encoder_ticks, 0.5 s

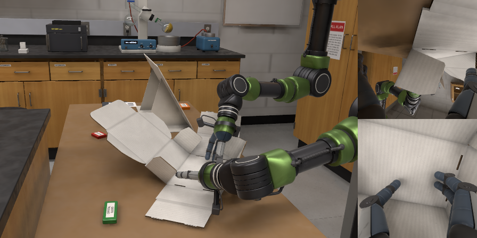R joints -23 -5 101 28 -68 111, 466 -31 24, 23 -7 -97, -13 -99 4, 69, tips 0 -44 145, 12 43 146, -12 42 147. L joints 15 5 75 70 -74 151, 482 121 37, -23 -82 -52, 95 -30 5, 126, tips 0 103 127, 12 -102 129, -12 -101 129. Torso joints 638. Base. Camera 692 947 464, -12 -95 -29, -99 11 3
1791,1990,3202,2371,1280,3307,69,0,-44,145,12,43,146,-12,42,147,2220,2101,2902,2849,1203,3763,126,0,103,127,12,-102,129,-12,-101,129,638,0,0,2048

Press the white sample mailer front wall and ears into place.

1793,1993,3170,2379,1304,3289,70,0,-44,145,12,43,146,-12,43,147,2216,2132,2865,2844,1183,3747,126,0,103,126,12,-103,129,-12,-102,129,638,0,0,2048
